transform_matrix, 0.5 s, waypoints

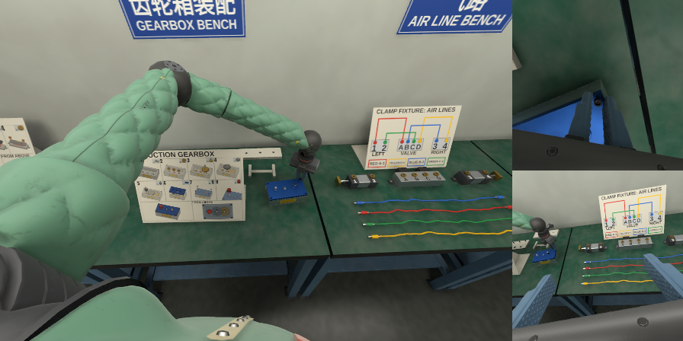R 420 -582 1371, 77 40 -50, 46 -89 1, 110. L 769 -7 886, 0 1 -100, -20 -98 -1, 15. Base. Head 16 47. Camera 137 17 1586, 65 19 -74, 28 -96 0
right matrix: 0.439 0.460 0.771 0.420 0.236 -0.888 0.396 -0.582 0.867 0.008 -0.498 1.371; gripper: 0.110
left matrix: 0.979 -0.204 -0.001 0.769 -0.204 -0.979 0.007 -0.007 -0.002 -0.007 -1.000 0.886; gripper: 0.015
base: 0.000 0.000 0.000
head: 0.279 0.820

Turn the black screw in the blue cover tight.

right matrix: 0.438 0.460 0.772 0.421 0.237 -0.888 0.395 -0.582 0.867 0.010 -0.498 1.372
left matrix: 0.615 0.789 -0.003 0.770 0.789 -0.615 0.004 -0.008 0.002 -0.005 -1.000 0.889
head: 0.278 0.820
